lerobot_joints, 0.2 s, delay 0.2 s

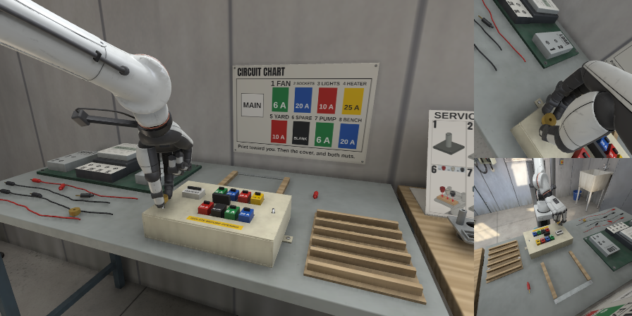R joints 9 -9 124 24 48 -78, 529 32 919, 1 -1 -100, 84 55 0, 18, tips 22 44 177, 34 83 178, 8 84 177, -14 61 80, -31 59 72. Torso joints 372. Base. Camera 108 -402 1189, 84 46 -30, 47 -88 -1
{"j1.pos": 8.7, "j2.pos": -9.0, "j3.pos": 123.9, "j4.pos": 23.8, "j5.pos": 48.4, "j6.pos": -77.6, "grip.pos": 13, "thumb_x.pos": 21.8, "thumb_y.pos": 43.9, "thumb_z.pos": 176.7, "index_x.pos": 33.8, "index_y.pos": 82.6, "index_z.pos": 178.4, "middle_x.pos": 8.3, "middle_y.pos": 84.1, "middle_z.pos": 177.4, "ring_x.pos": -14.1, "ring_y.pos": 61.2, "ring_z.pos": 79.6, "little_x.pos": -31.0, "little_y.pos": 59.1, "little_z.pos": 72.1, "t1.pos": 371.9, "forward.pos": 0.0, "left.pos": 0.0, "turn_left.pos": 0.0}

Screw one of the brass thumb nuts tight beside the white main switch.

{"j1.pos": 8.0, "j2.pos": -9.3, "j3.pos": 125.4, "j4.pos": 24.1, "j5.pos": 45.1, "j6.pos": -73.8, "grip.pos": 3, "thumb_x.pos": 22.9, "thumb_y.pos": 59.1, "thumb_z.pos": 172.4, "index_x.pos": 32.0, "index_y.pos": 73.4, "index_z.pos": 175.4, "middle_x.pos": 8.1, "middle_y.pos": 77.5, "middle_z.pos": 174.7, "ring_x.pos": -14.4, "ring_y.pos": 60.8, "ring_z.pos": 79.7, "little_x.pos": -30.3, "little_y.pos": 58.7, "little_z.pos": 72.6, "t1.pos": 371.9, "forward.pos": 0.0, "left.pos": 0.0, "turn_left.pos": 0.0}
